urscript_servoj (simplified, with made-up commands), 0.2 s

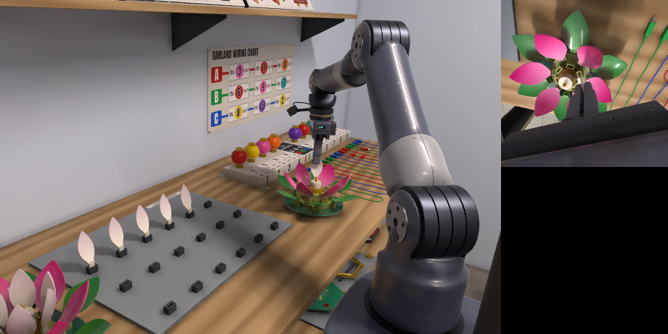R joints 47 52 54 1 78 -78, 449 -416 131, -3 6 -100, 50 -86 -6, 3. Torso joints 470. Base. Camera -26 664 525, 51 -79 -34, -83 -56 4
servoj([0.8253, 0.9018, 0.9433, 0.0194, 1.3570, -1.3563])
rq_move(248)
set_torso([0.470])
set_base([0.000, 0.000, 0.0000])

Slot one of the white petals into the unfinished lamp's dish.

servoj([0.8198, 0.9103, 0.9424, 0.0113, 1.3536, -1.3487])
rq_move(255)
set_base([0.000, 0.000, -0.0001])
